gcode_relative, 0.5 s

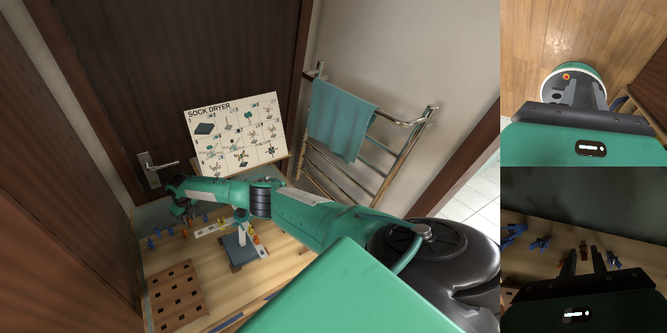R 716 -179 865, 0 1 -100, 23 -97 0, 28. L 5 402 704, 0 0 -100, 100 3 0, 30. Base. Head -38 42. Camera 120 -51 1658, 59 -46 -66, -61 -79 0

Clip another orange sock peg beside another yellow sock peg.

T1 G91 G1 X0.4 Y0.5 Z-1.7 A0.0 B0.0 C0.0 S7.4
